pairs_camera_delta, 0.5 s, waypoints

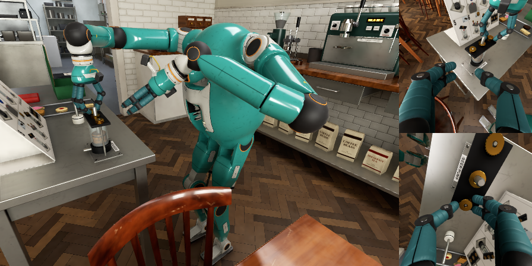R -376 -88 792, -2 90 43, -48 37 -79, 24, tips 0 -21 146, 12 20 146, -12 19 146. L -194 -83 657, -81 47 35, 12 -44 89, 34, tips 0 26 146, 12 -25 147, -12 -25 147. Base. Camera 1268, 3 -90 -43

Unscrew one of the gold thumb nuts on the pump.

R: position x=+1 y=-6 z=-4 rotation rx=-1.5 ry=+61.2 rz=+29.6 grip=+3 thumb thumb_x=+0 thumb_y=-1 thumb_z=-1 index index_x=+0 index_y=+1 index_z=+0 middle middle_x=+0 middle_y=+2 middle_z=+0 | L: position x=+0 y=+0 z=+0 grip=-1 thumb thumb_x=+0 thumb_y=+0 thumb_z=+0 index index_x=+0 index_y=+0 index_z=+0 middle middle_x=+0 middle_y=+0 middle_z=+0 | base forward=+0 left=+0 turn_left=+0.0
